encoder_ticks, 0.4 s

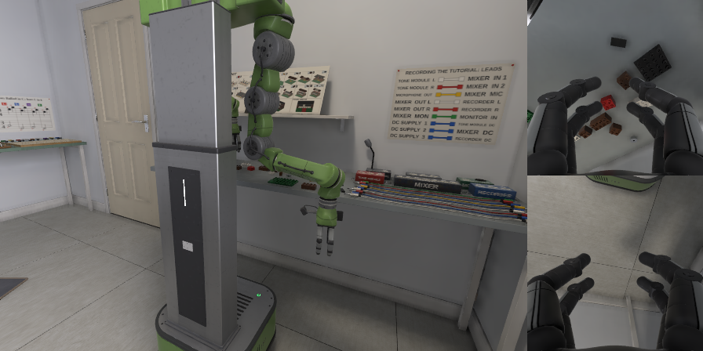R joints 101 -16 1 99 149 100 36, 36 -435 660, 0 0 -100, 98 22 0, 60, tips 18 -38 147, 18 38 147, -18 38 147, -18 -38 147. L joints 1 -28 65 80 121 149 -14, 432 192 905, 5 -4 -100, 68 73 0, 34, tips 19 25 147, 18 -25 146, -18 -25 146, -18 24 146. Torso joints 730. Base. Camera -763 -577 1107, 87 42 -24, 44 -90 2
3196,1865,2054,3172,3747,3187,2455,60,18,-38,147,18,38,147,-18,38,147,-18,-38,147,2058,1726,2785,2953,3428,3747,1890,34,19,25,147,18,-25,146,-18,-25,146,-18,24,146,730,0,0,2048

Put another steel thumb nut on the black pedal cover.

3196,1864,2054,3172,3747,3187,2455,60,18,-39,147,18,38,147,-18,38,147,-18,-38,147,2055,1733,2807,2909,3434,3736,1789,36,18,26,147,18,-26,147,-18,-26,146,-18,26,146,730,0,0,2048
